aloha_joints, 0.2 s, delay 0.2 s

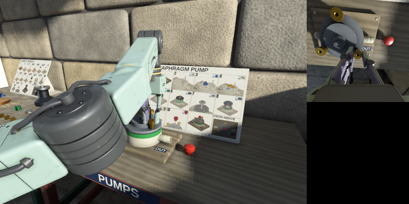R joints 53 106 -77 70 -79 107 -166, 796 -164 126, 0 0 -100, 13 -99 0, 23. Torso joints 560. Base. Camera 322 -442 372, 82 47 -33, 49 -87 -1
[0.920, 1.841, -1.352, 1.224, -1.381, 1.860, -2.905, 0.19, 0.560, 0.000, 0.000, 0.000]

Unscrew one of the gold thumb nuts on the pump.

[0.918, 1.844, -1.351, 1.221, -1.380, 1.863, -2.912, 0.27, 0.560, 0.000, 0.000, 0.000]
